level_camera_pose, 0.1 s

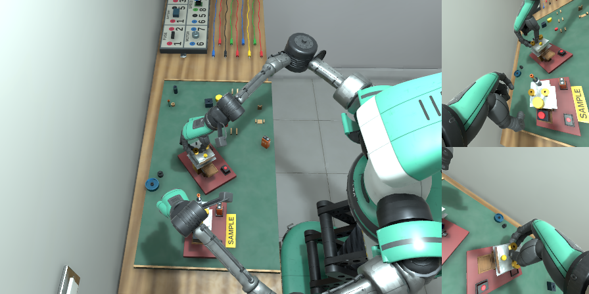R -83 1010 685, 0 100 -1, -100 0 8, 11, tips 13 33 124, 24 59 125, 6 59 124, -10 41 57, -22 41 52. L -108 974 450, 0 100 0, 48 0 -88, 38, tips 15 -10 114, 15 -83 115, 6 -43 74, -10 -41 66, -22 -39 60. Base. Camera 1157, 0 82 57, 100 0 0
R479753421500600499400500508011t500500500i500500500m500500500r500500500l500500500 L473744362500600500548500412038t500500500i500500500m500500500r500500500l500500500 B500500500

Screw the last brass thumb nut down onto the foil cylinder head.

R479752421500600500417500555000t505518494i498489496m500493497r499501499 L473743362500600500548500412038m500500499
